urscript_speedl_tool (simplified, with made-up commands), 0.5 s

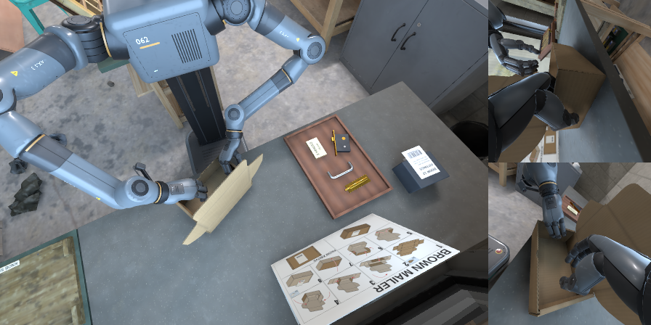R -232 752 203, 0 100 1, 97 0 26, 31, tips 17 24 123, 26 72 124, 6 72 124, -15 76 121. L -88 845 316, 39 77 -51, 70 11 70, 15, tips 17 -27 124, 25 -59 124, 6 -58 124, -14 -59 121. Base. Camera 1690, -6 92 38, 100 7 0

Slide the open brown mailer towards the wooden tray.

right: speedl(in_tool([0.000, 0.000, -0.001, 0.00, 0.00, 0.00]), a=5)
right: rq_move(148)
right: set_thumb([-0.001, -0.016, 0.002])
right: set_index([0.001, 0.006, 0.001])
right: set_middle([0.000, 0.006, 0.001])
right: set_ring([0.000, 0.000, 0.000])
left: speedl(in_tool([-0.002, 0.006, 0.001, 0.01, 0.00, 0.01]), a=5)
left: rq_move(223)
left: set_thumb([0.000, -0.005, -0.001])
left: set_index([-0.001, 0.011, 0.000])
left: set_middle([0.000, -0.004, 0.000])
left: set_ring([0.001, 0.011, 0.000])
set_base([0.000, 0.000, 0.000])
